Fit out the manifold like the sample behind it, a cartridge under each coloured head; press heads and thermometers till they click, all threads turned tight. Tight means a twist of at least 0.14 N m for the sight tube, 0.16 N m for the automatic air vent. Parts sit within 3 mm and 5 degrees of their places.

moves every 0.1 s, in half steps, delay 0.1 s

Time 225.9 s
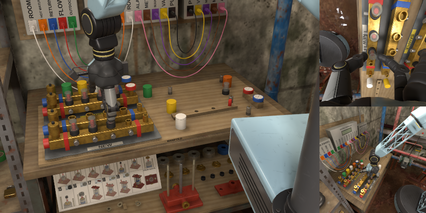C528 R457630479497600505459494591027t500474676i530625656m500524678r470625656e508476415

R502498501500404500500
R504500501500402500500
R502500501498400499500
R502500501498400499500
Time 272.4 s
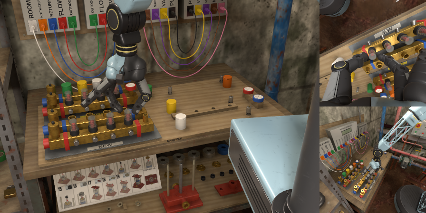C528 R470630483494600501400494508026t500474676i530625657m500524678r470625657e524471427

R502500501498398499500
R501500503500400500500
R501500503500400500500e536514540
R501500503500398500500
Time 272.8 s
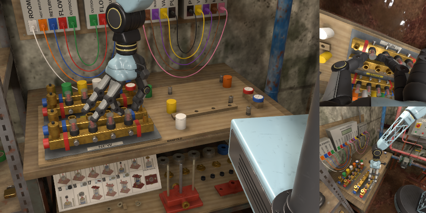C528 R471630483496600497424495435026t500474676i530625657m500524678r470625657e533473437

R502500501498398499500
R500500500498400499500
R499500502499400502500e527518530
R499502502499398502500
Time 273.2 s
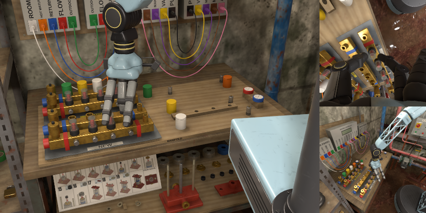C528 R471630483500600494492494400026t500474676i530625657m500524678r470625657e541477445

R500502500500398500500
R500506500500400500500
R498510499500410500500
R497510501502428501500
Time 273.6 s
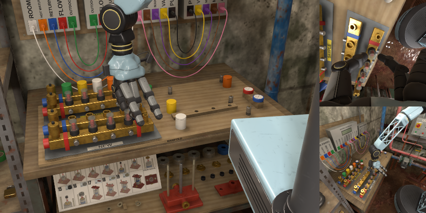C528 R471631483503600495564494423026t500474676i530625657m500524678r470625657e546482452

R498508499502454501500
R500502500500482500500
hold
hold
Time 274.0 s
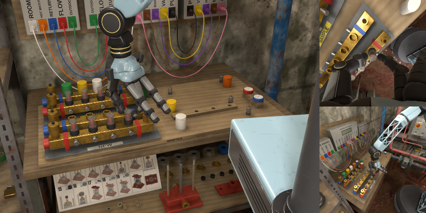C528 R470632483504600497583495444026t500474676i530625657m500524678r470625657e548485455

R501500498
hold
Rt500505500i500502498m500493501r500502498
Rm500487495
Ri500502498m500487495r500502498
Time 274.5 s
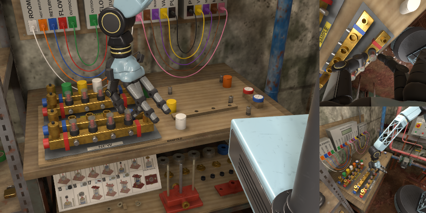C528 R470632483504600497583495444025t500475676i530625656m500523679r470625656e548485455

Rt500504500i500502498m500487495r500502498
Rt500505500m500487495
Rt500507500
Rt500509499
Rt500511498
Rt500511496
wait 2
R503500499500522500500
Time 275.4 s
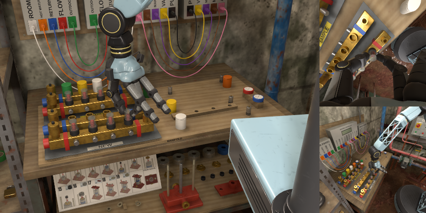C528 R470632483504600497583495444016t500479677i530626656m500519678r470626656e548485455

R503500499500550500500
R503500497498576499500
R503500497498594499500
R501500496500602500500
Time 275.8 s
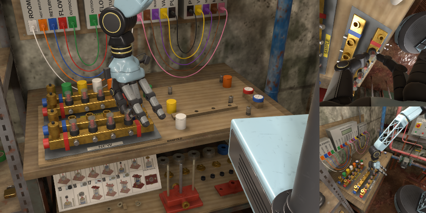C528 R470632483502600496559495420016t500479677i530626656m500519678r470626656e546483453

R501498496500604500500e468476466
R501498496498606499500
R501500496498606499500
R501498496500604500500
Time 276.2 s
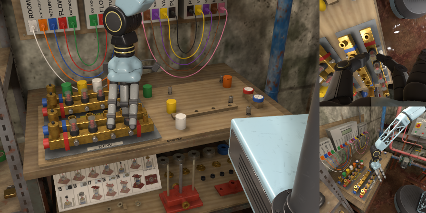C528 R471632483499600495485495401016t500479677i530626656m500519678r470626656e540479446

R501498496500604500500
R500500496499604502500e461484457
R500498496499604502500
R500498496500604500500
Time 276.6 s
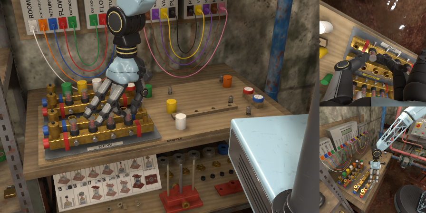C528 R471632483495600497419494441016t500479676i530626656m500519678r470626656e532475438

R500500496500604500500
R497498497500604500500
R497498497500604500500
R499498497500604500500
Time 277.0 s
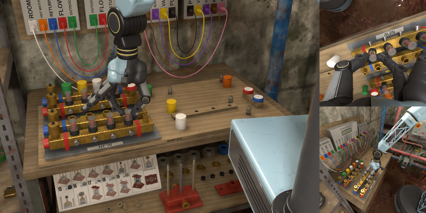C528 R471632483494600501401494516016t500479676i530626656m500519678r470626656e523473428

R497498497500602500500
R498498499500600500500e445508448
R498498499502600501500
R498498499502600501500
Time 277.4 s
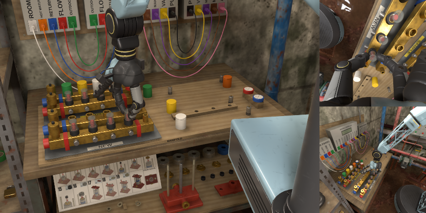C528 R470632483497600503441495580017t500480676i530626656m500519678r470626656e513474418

R498498499500598500500
R497498501500596500500
R500498500500594500500e452526453
R500498500500594500500
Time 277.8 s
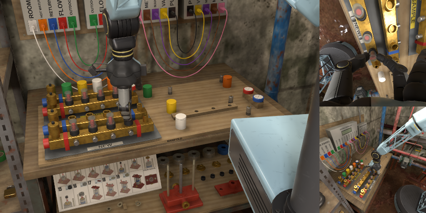C528 R470632483500600505511495599017t500480676i530626656m500520678r470626656e502478408

R499498502501594498500
R499498502501592498500
R502500501502592501500
R502498501502594501500
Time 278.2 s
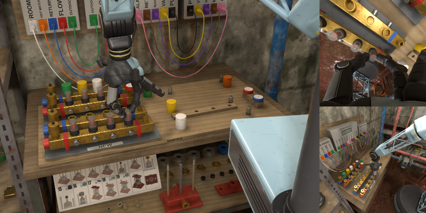C528 R470633483504600503574495567017t500480676i530626656m500520678r470626656e493485400

R502498501500594500500e464538471
R502500501498592499500e461546469
R503498499498590499500
R503498499500590500500e472536478
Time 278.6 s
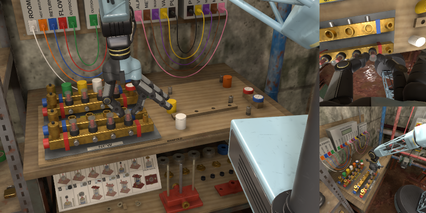C528 R470633483505600500600495502016t500480676i530626656m500520678r470626656e485493393

R504498500500590500500
R503498499500590500500
R503500499500590500500e477536482
R503498497498590499500e475540477
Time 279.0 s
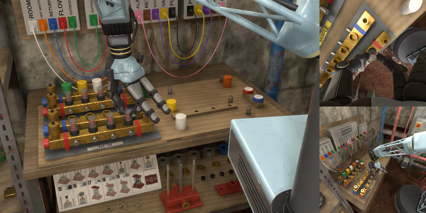C528 R470633484503600497578496438016t500479676i530626656m500519678r470626656e480500390

R503498497498582499500
R503500497500566500500
R503498497500544500500e492514493
R501498498498520499500
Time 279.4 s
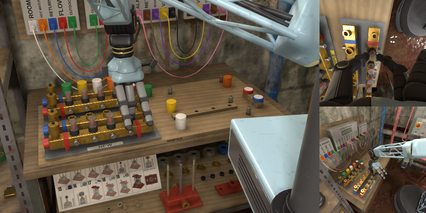C528 R471633484501600495528495404016t500479677i530626656m500519678r470626656e476506386

R501500498
hold
hold
R501498498500498500500t500500499i500501499m500493498r500501499
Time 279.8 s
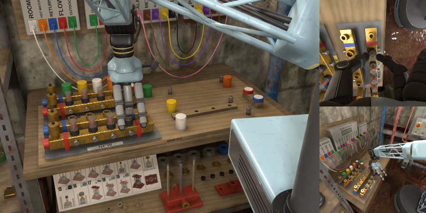C528 R471633484501600495519495402016t500479677i530626656m500519678r470626656e476508386

R501496498t500499500i500501500m500499500r500501500
R501494498m500501500
R500492500500496500500
R500490500500476500500t500500499i500500501m500501500r500500501
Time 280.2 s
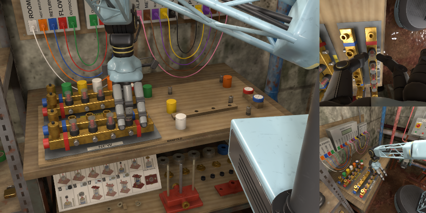C528 R471632483501600495520495402020t500476677i530625656m500520678r470625656e476507386

R500488500500452500500i500501500m500501500r500498503
R500492500500432500500t500496499m500505499r500498502e510480506
R500496500500418500500r500501500e510480506
R500500500500412500500m500503500
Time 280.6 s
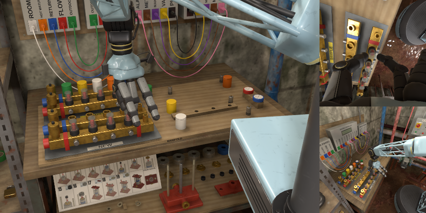C528 R471630483502600495550495414023t500476676i530626656m500522678r470624658e477503386

R500500500500410500500i500499501m500500501r500501499
R500498500500410500500t500500499r500499501e516472508
R500498500502412501500t500501500
R500498500502412501500
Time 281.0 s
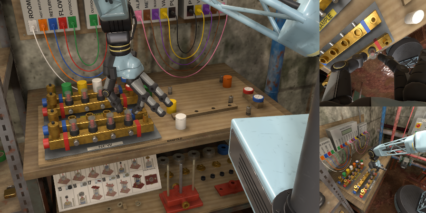C528 R470630483505600498596495473028t500473676i530625656m500524678r470624657e481498389

R501500498500412500500
R501500498500410500500e523472513
R501500498500410500500
R501498498500412500500
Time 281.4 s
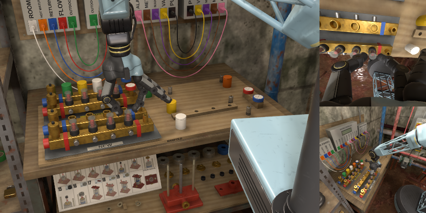C528 R470631483504600502591495540027t500473676i530625656m500524678r470625657e486491392

R500496500502412501500
R501500498502410501500
R501500498500408500500
R501498498500408500500e536472534
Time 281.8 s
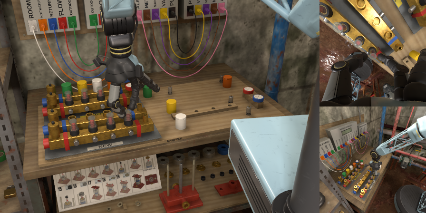C528 R470630483502600505545495589027t500473676i530625657m500524678r470625657e493483398

R503498499500408500500
R501500498500408500500
R502500501500406500500
R502498501500404500500
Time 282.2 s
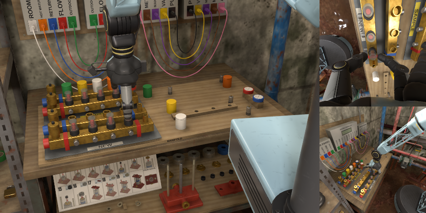C528 R470630483498600505475495597027t500473676i530625657m500524678r470625657e502477406

R503498499500404500500
R503500499500404500500e545488544
R502500501500404500500
R502498501500402500500
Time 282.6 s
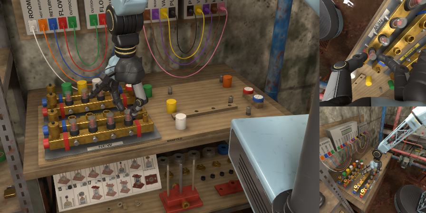C528 R470630482495600503416494554027t500473676i530625657m500524678r470625657e512473416

R504498501500400500500
R504500501498400499500
R502500501498400499500e540506546
R500504500500398500500
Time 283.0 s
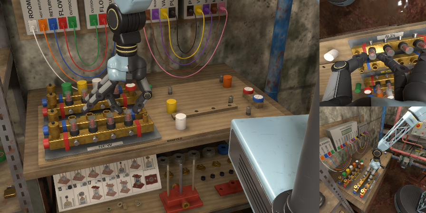C528 R471630483495600499402495481027t500473676i530625657m500524678r470625657e523472427

R500506500499396502500
R501508503499408502500
R500510504500430500500e519516529
R500508500500458500500e505512515
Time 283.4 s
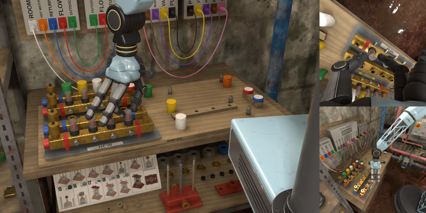C528 R471632483496600496440494421027t500473676i530625657m500524678r470625657e531474436

R499504497500482500500
R502500501
hold
Rt500502500i500501499m500499500r500502498
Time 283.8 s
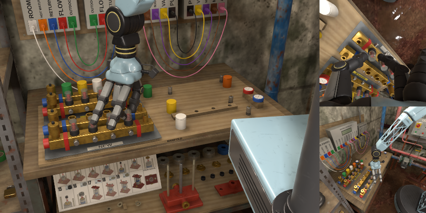C528 R471632483497600495451495413027t500473676i530625657m500524678r470625657e532476438

Rt500506500m500487496
Rr500502498
Rm500487495r500502498
Rt500505500m500487495
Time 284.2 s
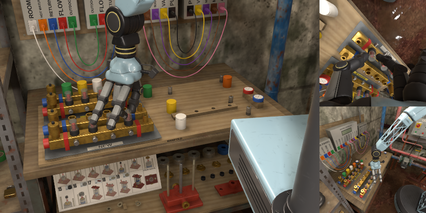C528 R470633483497600495451494413018t500477676i530626656m500518677r470625656e532476438

Rt500507499
Rt500509498
Rt500511496
Rt500512495
Rt500513494
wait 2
R501498498500504500500
R501498498500524500500
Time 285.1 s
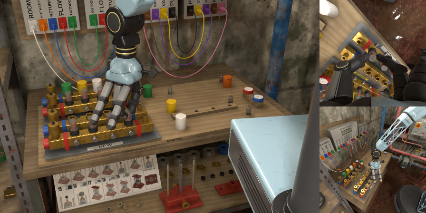C528 R471633483497600495450495413016t500479676i530626656m500519677r470626656e532476438

R501498498500548500500
R501498498500574500500
R501498498500594500500
R501498498500602500500
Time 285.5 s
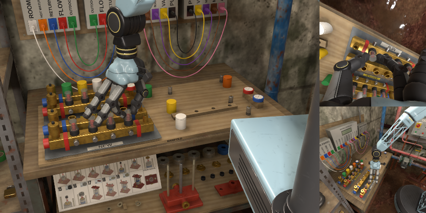C528 R471633483495600497418495443016t500479676i530626656m500519677r470626656e529475435

R499498497500604500500e456494454
R498498499500604500500
R498498499500602500500
R498498499500602500500e450502448
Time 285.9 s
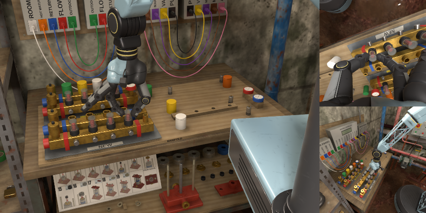C528 R471633483495600501402495518016t500479675i530626656m500519677r470626656e520474426

R498498499500600500500
R498498499500598500500
R500498500500596500500
R498498499500594500500e448518447
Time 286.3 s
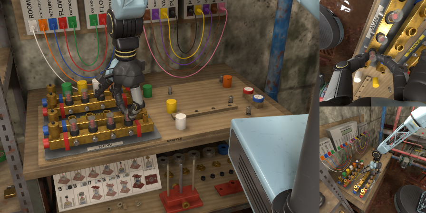C528 R470633483496600504442495581016t500479675i530626656m500519677r470626656e510475415

R497498501501592498500
R499498502501592498500
R499498502500592500500
R499498502500592500500
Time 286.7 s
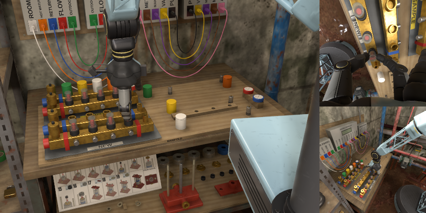C528 R470633483500600505509495599016t500479675i530626656m500519677r470626656e499480405

R499498502500590500500
R500498500501590498500e458536460
R502498501501590498500
R502498501500590500500e463540468
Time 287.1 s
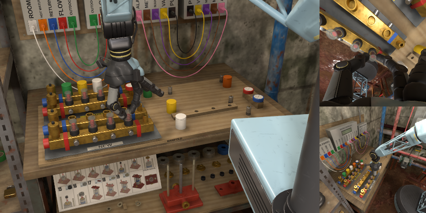C528 R470633483503600504571495570016t500480675i530626656m500519677r470626656e490487397

R501498503500590500500e461544467
R501496503500590500500
R502498501500590500500e474536479
R502498501500584500500
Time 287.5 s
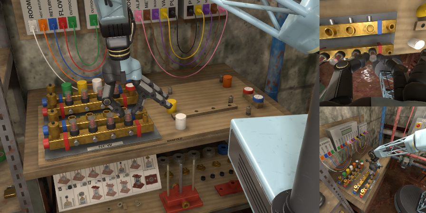C528 R470633484505600500600495508016t500480675i530626656m500519677r470626656e483495391

R502498501500570500500
R502498501500550500500
R502496501500524500500
hold
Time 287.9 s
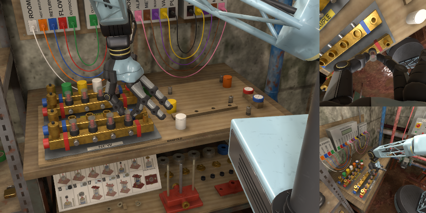C528 R470633484505600498593495463016t500480675i530626656m500519677r470626656e479501388

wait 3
R503496499
hold
hold
R503494499500510500500t500503499i500498502m500495499r500498501e496506494
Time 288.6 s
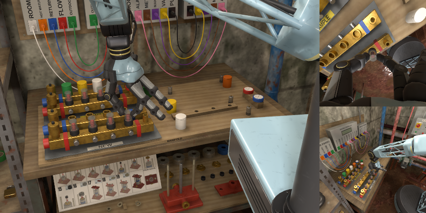C528 R470633484505600498593495462016t500480675i530626656m500519677r470626656e479501388

R503494499500522500500t500511496i500494506m500483494r500495504e494510493
R503496499500534500500t500520492i500493506m500471487r500492507
R504496500500544500500t500523490i500491507m500468484r500493506
R503496499500552500500t500523490i500490507r500494505
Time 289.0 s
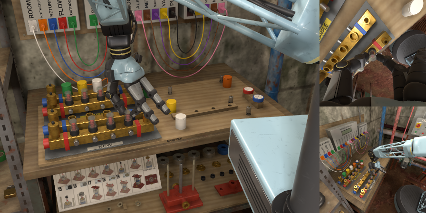C528 R471633484504600497584495445016t500479676i530619662m500518677r470616664e478503387

R503496499500556500500i500493505r500494504e490518494
R504496500500558500500r500495503
R503496499500556500500i500501499r500498502
R503496499500552500500
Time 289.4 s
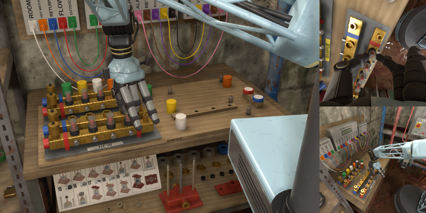C528 R471633484503600496554495416016t500479676i530606672m500518677r470606672e476506386

R503496499499546502500e494512493
R499496497499528502500i500504497r500499500
R497496497500510500500r500497502
Ri500505497m500469485r500495503
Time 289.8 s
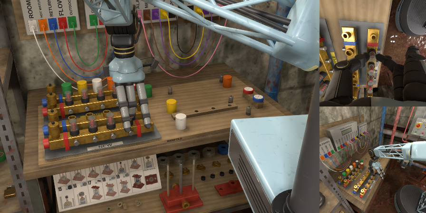C528 R472633484501600495530495405015t500480676i530603673m500518677r470607671e475509386

hold
Rt500517493i500504498m500476490r500498501
R496494499t500506498i500499501m500492497r500501499
Rt500499500i500496502m500501500r500503498
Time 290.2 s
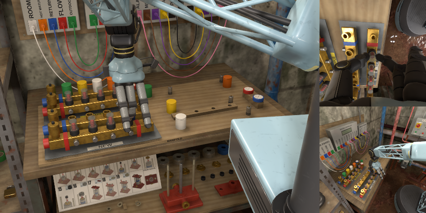C528 R472633484502600495530495405015t500480676i530606671m500518677r470603673e475509385

hold
Rt500499500r500502499
R499496497m500500499
R501494498t500498499i500509495m500502499r500504498
